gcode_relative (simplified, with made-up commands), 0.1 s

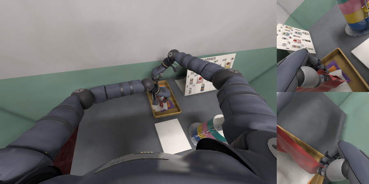R 601 -235 134, 0 -13 -99, -1 99 -13, 0, tips 14 39 125, 20 53 126, 4 50 126, -12 47 122, -27 49 110. L 415 -233 125, 0 -12 -99, 0 99 -12, 0, tips 14 -40 126, 22 -53 126, 3 -51 127, -13 -47 122, -28 -49 109. Base. Head -9 54. Camera 122 -12 684, 58 -9 -81, -15 -99 0

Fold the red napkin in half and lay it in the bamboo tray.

T1 G91 G1 X-0.1 Y9.2 Z3.5
T2 G91 G1 X0.0 Y8.1 Z2.0
